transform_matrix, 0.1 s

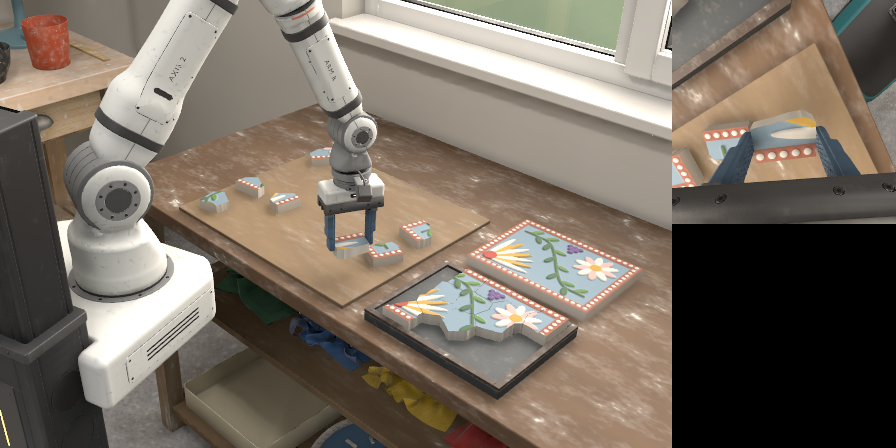R 407 -231 81, 0 1 -100, -73 68 0, 63. Base. Camera -742 -825 873, 76 41 -51, 48 -88 1
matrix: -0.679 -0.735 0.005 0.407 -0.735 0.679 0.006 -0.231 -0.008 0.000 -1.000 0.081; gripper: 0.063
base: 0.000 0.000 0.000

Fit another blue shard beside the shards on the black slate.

matrix: -0.555 -0.832 0.002 0.406 -0.832 0.555 -0.002 -0.289 0.001 -0.002 -1.000 0.081; gripper: 0.052
